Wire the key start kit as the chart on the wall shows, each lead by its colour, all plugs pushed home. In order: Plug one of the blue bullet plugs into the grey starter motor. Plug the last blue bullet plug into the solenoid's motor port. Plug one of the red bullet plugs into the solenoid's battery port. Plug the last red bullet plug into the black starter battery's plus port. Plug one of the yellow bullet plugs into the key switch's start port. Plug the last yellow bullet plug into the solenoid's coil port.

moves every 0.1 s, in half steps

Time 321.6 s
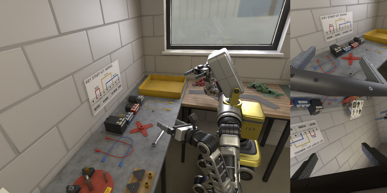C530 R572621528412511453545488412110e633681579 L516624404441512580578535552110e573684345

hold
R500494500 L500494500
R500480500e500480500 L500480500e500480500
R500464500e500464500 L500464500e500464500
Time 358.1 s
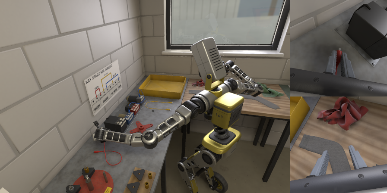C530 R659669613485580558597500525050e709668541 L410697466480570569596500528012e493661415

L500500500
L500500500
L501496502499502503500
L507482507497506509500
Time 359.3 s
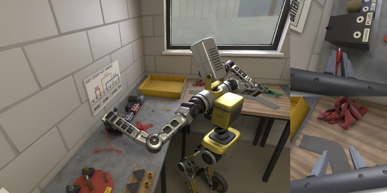C530 R659669613485580558597500525050e709668541 L422681477470572562579556473012e498660406

L538480532473544546500
L539484534473542546500
L540488536470544546500
L542492535469544544500
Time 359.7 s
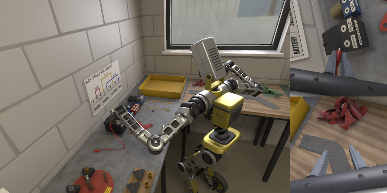C530 R659669613485580558597500525050e709668541 L432677485463573557536568436012e500662405

L542496535469544544500
L540500536468544543500
L540504536468544543500
L540504538465544542500
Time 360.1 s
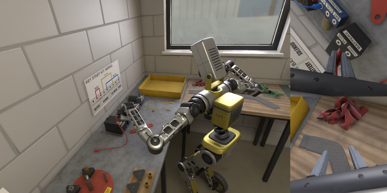C530 R659669613485580558597500525050e709668541 L440677491457573553497558418012e500660405

L538506540465544542500
L535510542464544540500
L530514542463544539500
L523520549463542539500
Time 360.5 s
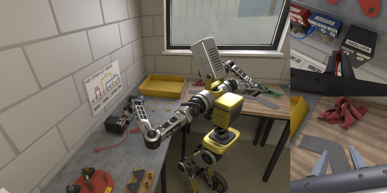C530 R659669613485580558597500525050e709668541 L448679501451573548452523415012e496652406

L514528558464540536500
L496538560473528525500
L483544557486514512500e466408575
L479536540496506505500e478450560
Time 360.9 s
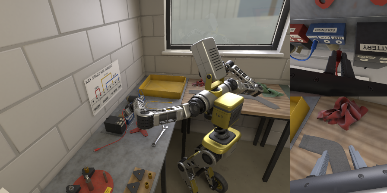C530 R659670613485580558597500525050e709668541 L447688514447573544435500424012e489630419

L482524524
L489508509
hold
hold
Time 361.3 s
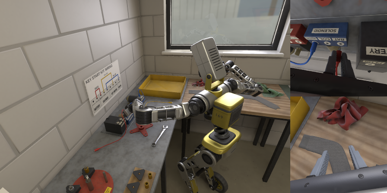C530 R659669613485580558597500525050e709668541 L445690515447572545435500424012e487627424

hold
hold
L500508500
L497516499499498498500
L497518499
